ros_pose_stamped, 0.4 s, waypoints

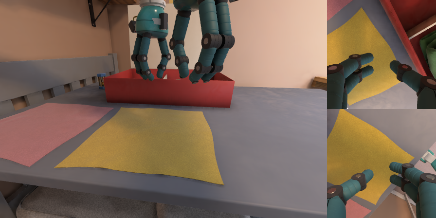R 435 0 937, 0 0 -100, -81 -58 0, 26, tips 0 -22 145, 12 21 147, -12 21 146. L 577 93 911, -1 1 -100, 82 -57 -1, 26, tips 0 22 145, 12 -21 147, -12 -20 147. Base. Head 8 22. Camera 190 13 966, 92 13 -37, 14 -99 0
right_pose: {position: {x: 0.4352, y: -0.0004, z: 0.9369}, orientation: {x: -0.890, y: 0.457, z: 0.001, w: 0.001}}
right_gripper: {position: 0.0255}
right_thumb: {thumb_x: 0.0000, thumb_y: -0.0218, thumb_z: 0.1454}
right_index: {index_x: 0.0115, index_y: 0.0208, index_z: 0.1466}
right_middle: {middle_x: -0.0115, middle_y: 0.0208, middle_z: 0.1464}
left_pose: {position: {x: 0.5768, y: 0.0927, z: 0.9105}, orientation: {x: -0.886, y: -0.465, z: 0.001, w: 0.004}}
left_gripper: {position: 0.0257}
left_thumb: {thumb_x: 0.0000, thumb_y: 0.0221, thumb_z: 0.1454}
left_index: {index_x: 0.0115, index_y: -0.0209, index_z: 0.1468}
left_middle: {middle_x: -0.0115, middle_y: -0.0205, middle_z: 0.1466}
base: {forward: 0.0000, left: 0.0000, turn_left: 0.000}
head: {pan: 0.138, tilt: 0.384}

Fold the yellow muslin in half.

right_pose: {position: {x: 0.3775, y: 0.0456, z: 0.9064}, orientation: {x: -0.973, y: 0.232, z: 0.003, w: -0.001}}
right_gripper: {position: 0.0257}
right_thumb: {thumb_x: 0.0000, thumb_y: -0.0217, thumb_z: 0.1455}
right_index: {index_x: 0.0115, index_y: 0.0209, index_z: 0.1471}
right_middle: {middle_x: -0.0115, middle_y: 0.0214, middle_z: 0.1470}
left_pose: {position: {x: 0.5777, y: 0.0857, z: 0.8839}, orientation: {x: -0.973, y: -0.232, z: 0.002, w: 0.000}}
left_gripper: {position: 0.0260}
left_thumb: {thumb_x: 0.0000, thumb_y: 0.0224, thumb_z: 0.1455}
left_index: {index_x: 0.0115, index_y: -0.0208, index_z: 0.1469}
left_middle: {middle_x: -0.0115, middle_y: -0.0214, middle_z: 0.1468}
